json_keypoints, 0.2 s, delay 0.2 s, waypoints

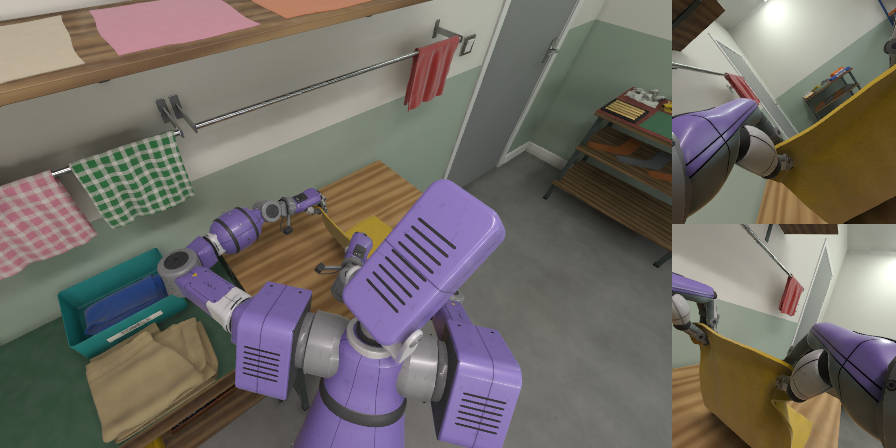R 458 96 227, 62 17 -77, 77 -29 56, 0, tips 17 48 121, 22 57 126, 4 54 124, -12 49 122. L 577 225 228, 43 -37 -83, -63 54 -56, 0, tips 15 -42 124, 22 -51 126, 3 -49 126, -13 -47 122. Base. Camera -181 26 1052, 64 13 -75, 22 -98 2
{"right": {"points": [383.7, 76.4, 319.3, 450.2, 99.3, 221.5, 465.7, 93.4, 232.7], "thumb": [16.8, 48.1, 121.0], "index": [21.8, 56.9, 126.0], "middle": [4.3, 53.9, 124.4], "ring": [-12.3, 49.0, 121.8]}, "left": {"points": [525.5, 269.2, 327.5, 570.3, 230.6, 222.6, 582.8, 219.8, 233.8], "thumb": [15.0, -42.4, 123.6], "index": [21.7, -51.0, 125.9], "middle": [3.2, -48.8, 125.9], "ring": [-12.7, -46.8, 121.8]}, "base": [0.0, 0.0, 0.000]}

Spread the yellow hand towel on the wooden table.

{"right": {"points": [384.0, 76.4, 318.8, 450.4, 99.3, 221.0, 465.9, 93.4, 232.1], "thumb": [20.3, 74.1, 105.7], "index": [19.5, 33.1, 114.7], "middle": [4.5, 44.7, 119.2], "ring": [-12.4, 49.9, 121.8]}, "left": {"points": [525.7, 268.9, 327.1, 570.5, 230.5, 222.2, 583.0, 219.7, 233.4], "thumb": [20.1, -78.0, 102.4], "index": [17.8, -25.8, 112.4], "middle": [5.1, -36.2, 117.9]}, "base": [-0.6, 0.4, 0.000]}
